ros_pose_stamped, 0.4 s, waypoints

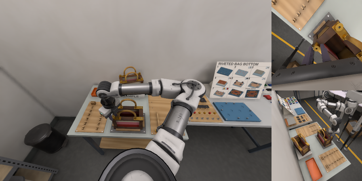R 551 153 147, 0 0 -100, 84 -54 0, 25. Base. Camera 252 3 666, 72 3 -70, 4 -100 0
pose: {position: {x: 0.5508, y: 0.1526, z: 0.1470}, orientation: {x: -0.878, y: -0.479, z: 0.000, w: 0.000}}
gripper: {position: 0.0247}
base: {forward: 0.0000, left: 0.0000, turn_left: 0.000}

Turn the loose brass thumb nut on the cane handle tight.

pose: {position: {x: 0.5510, y: 0.1528, z: 0.1473}, orientation: {x: -0.568, y: -0.823, z: 0.000, w: 0.000}}
base: {forward: -0.0001, left: 0.0000, turn_left: 0.000}
